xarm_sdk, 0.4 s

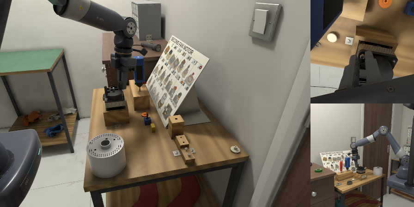R 471 282 133, -14 -6 -99, 49 -87 -2, 13. Base. Camera 435 -463 468, 20 85 -50, 97 -23 -1
arm.set_servo_cartesian([470.5, 282.1, 133.1, -179.1, 8.4, 29.5])
arm.set_gripper_position(99)
base.move(0.0, 0.0, 0.0)

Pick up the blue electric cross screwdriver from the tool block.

arm.set_servo_cartesian([473.1, 284.6, 195.6, -179.7, 7.5, 26.4])
base.move(0.0, 0.2, 0.0)
